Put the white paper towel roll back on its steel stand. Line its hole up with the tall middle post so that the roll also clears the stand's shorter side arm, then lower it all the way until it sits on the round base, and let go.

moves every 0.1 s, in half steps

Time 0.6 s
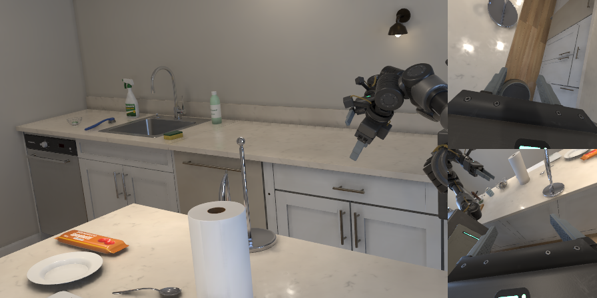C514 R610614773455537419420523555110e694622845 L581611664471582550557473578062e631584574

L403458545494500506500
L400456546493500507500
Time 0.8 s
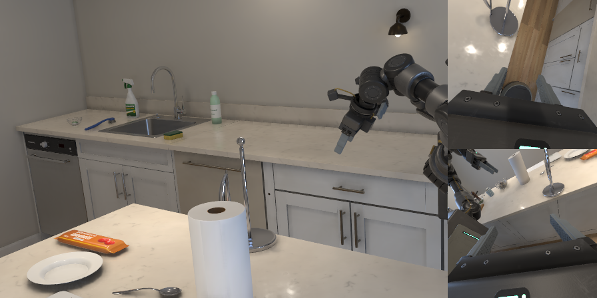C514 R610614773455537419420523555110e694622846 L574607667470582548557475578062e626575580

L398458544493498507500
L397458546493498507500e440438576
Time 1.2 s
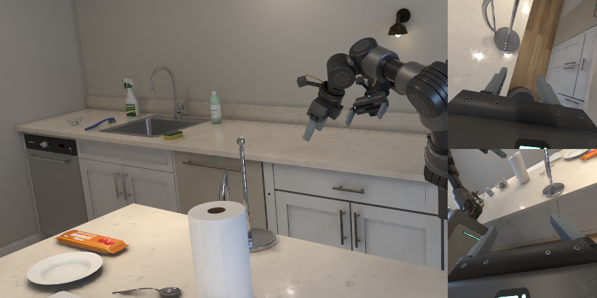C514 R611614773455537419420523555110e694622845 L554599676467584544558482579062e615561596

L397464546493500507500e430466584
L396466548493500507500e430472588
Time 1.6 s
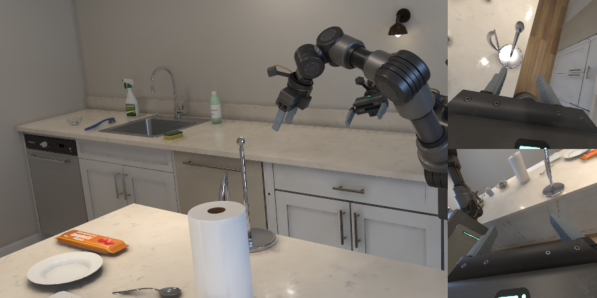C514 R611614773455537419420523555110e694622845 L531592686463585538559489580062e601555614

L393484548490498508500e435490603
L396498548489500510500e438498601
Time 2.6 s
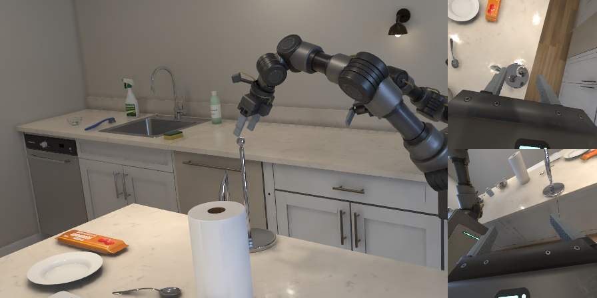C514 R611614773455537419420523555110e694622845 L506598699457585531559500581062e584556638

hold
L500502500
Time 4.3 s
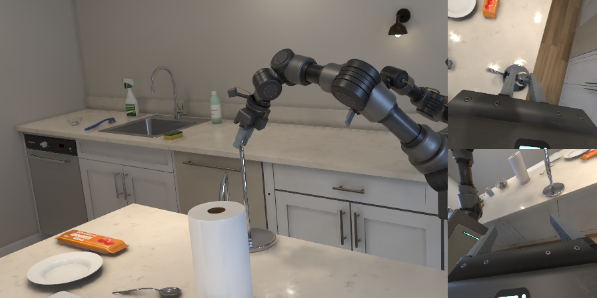C514 R610614773455537419420523555110e694622845 L502609701457585530558500581026e579561639

hold
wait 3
L501488498502500501500
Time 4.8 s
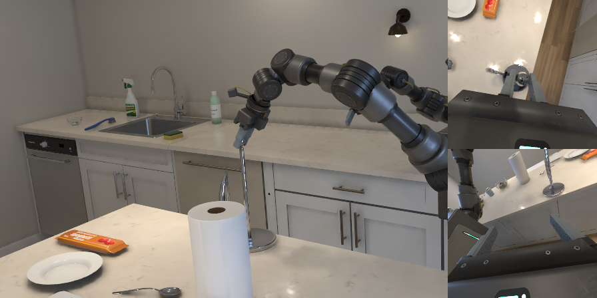C514 R611614773455537419420523555110e694622845 L502609701457585530558500581026e579561639

L502480497
L507474493
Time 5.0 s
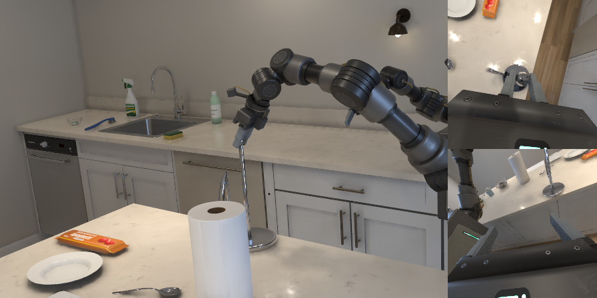C514 R610614773455537419420524555110e694622845 L502608701458585531558499581026e579560638

L516474489
L531480482
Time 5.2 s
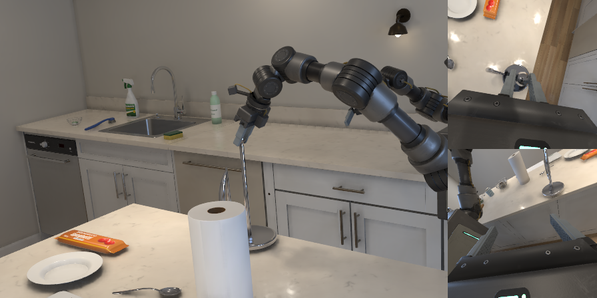C514 R610614773455537419420524555110e694622845 L502607700457585531558499581026e580560638

L540480474
L549484464
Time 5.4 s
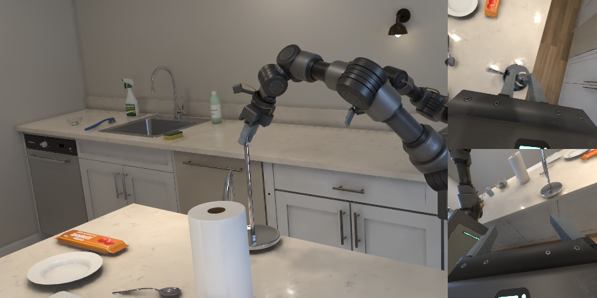C514 R610614773455537419420523555110e694622845 L506606698457585531558500581026e582559634

L556488457
L564494451e524512428
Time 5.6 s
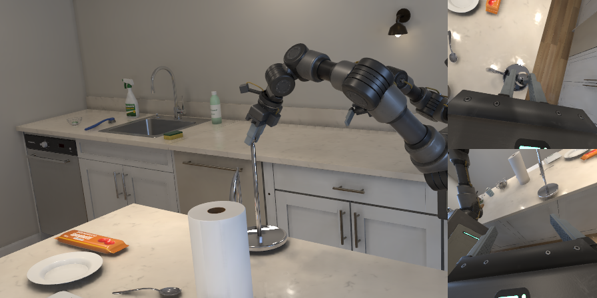C514 R610614773455537419420524555110e694622845 L512605693457585531558500581026e585559628

L571492448500502500500e527516424
L575492446e531516425
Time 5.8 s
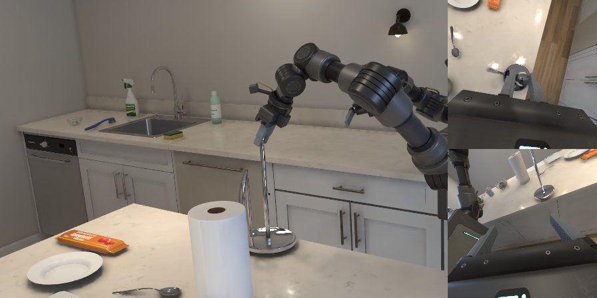C514 R610614773455537419420524555110e694622845 L517605689457585531558500581026e587561621

L572492446e535514430
L568492449e535514437
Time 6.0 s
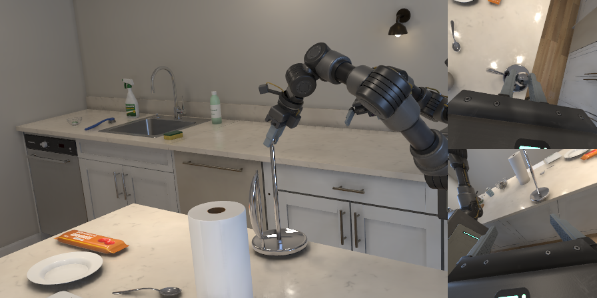C514 R610614773455537419420523555110e694622845 L526605682457585532559499581026e590563613

L562492454e541508446
L552494462e544500457
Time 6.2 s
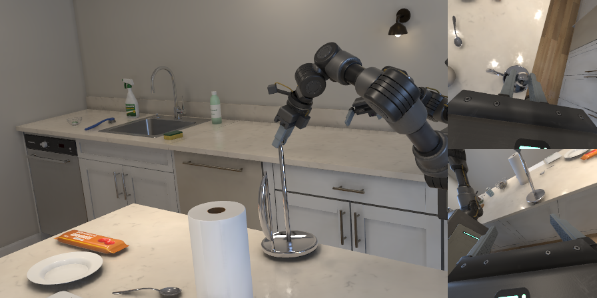C514 R610614773455537419420523555110e694622845 L531605677457585532559499581026e594564608

L545496470e537502464
L533502478e520508472
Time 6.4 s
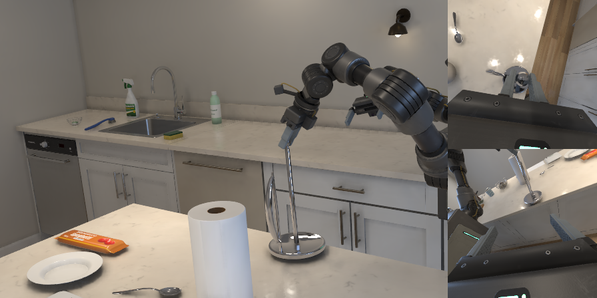C514 R610614773455537419420523555110e694622845 L534606675458585532559499581026e598564604

L521508485e509512478
L513510491e502510485
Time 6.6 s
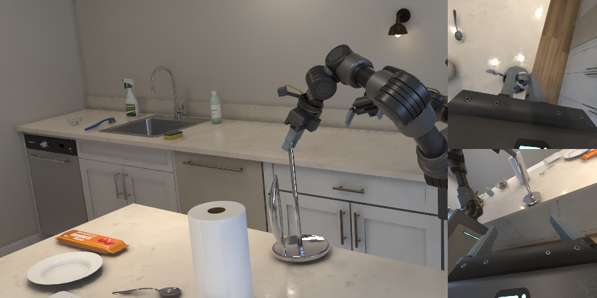C514 R610614773455537419420523555110e694622845 L536607674458585531559499581026e598565602

L508508495e501508491
Le500504496
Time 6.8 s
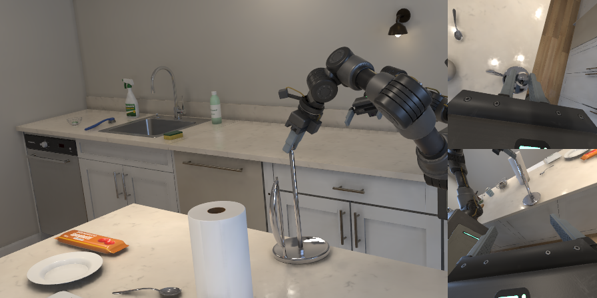C514 R610614773455537419420523555110e694622845 L537608673457585532559499581026e598567600

hold
hold
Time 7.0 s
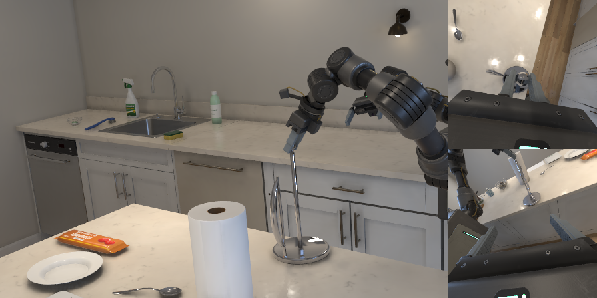C514 R610614773455537419420523555110e694622845 L537608673457585531559500581026e598567600

hold
L507498500e508496498
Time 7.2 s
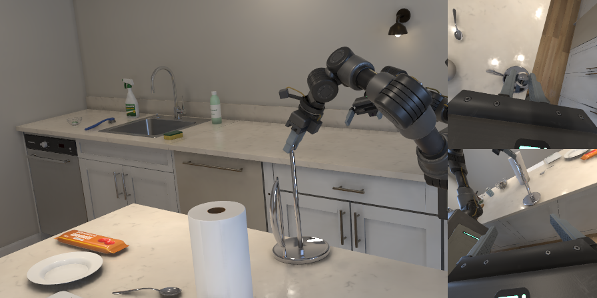C514 R610614773455537419420523555110e694622845 L537608673457585531559500581026e598567600

L512498500e514492497
L516500501e517492496
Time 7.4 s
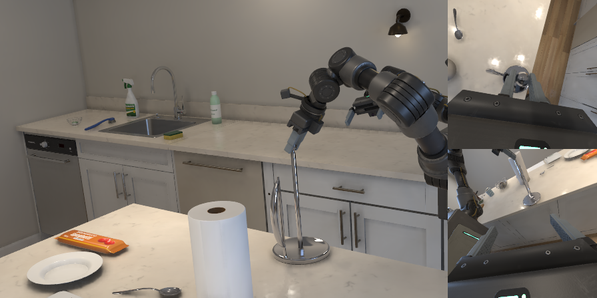C514 R610614773455537419420523555110e694622845 L538609673457585531559500581026e600566600

L513504501500500500536e517492496
L509504501e512496496
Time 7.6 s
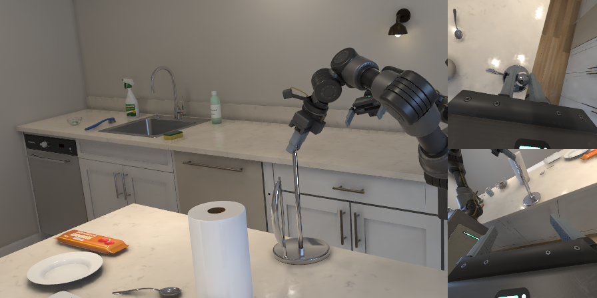C514 R610614773455537419420523555110e694622845 L539609673456585531559501581026e601565600

hold
hold
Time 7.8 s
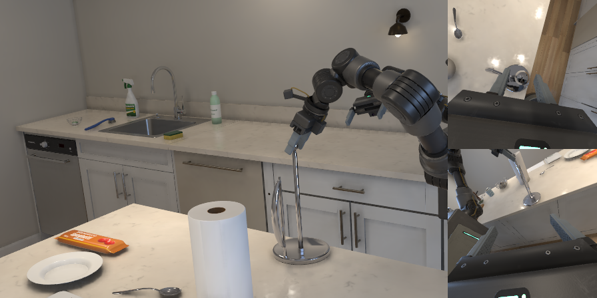C514 R611614773455537419420523555110e694622845 L540609673457585531559500581058e602565600

L500502500501500498500
L500500500
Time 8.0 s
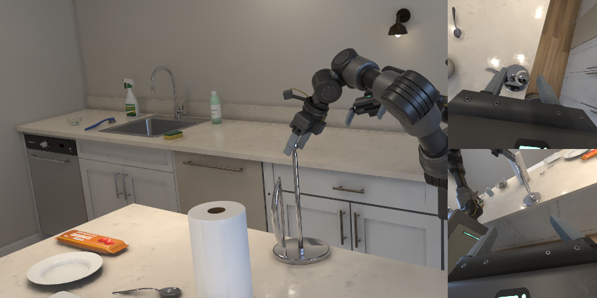C514 R610614773455537419420523555110e694622845 L540609673457585531559500581062e602565600

L502496501
L507482497
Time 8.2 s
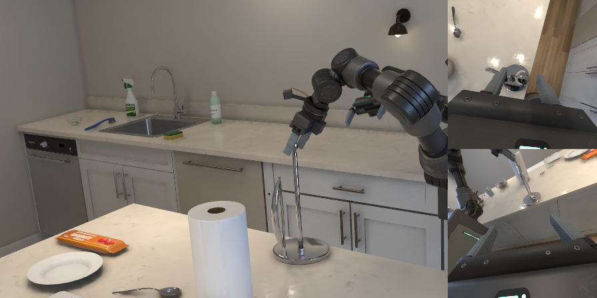C514 R610614773455537419420523555110e694622845 L540609673457585531559500581062e602565600

L510462492500500500512
L515440488
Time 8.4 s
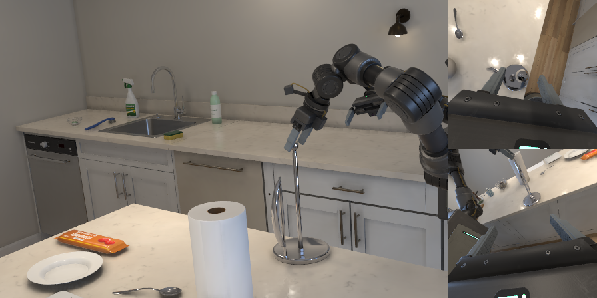C514 R610614773455537419420523555110e694622845 L541605672457585532559500581074e603564600

L516428482
L499432464500496500500
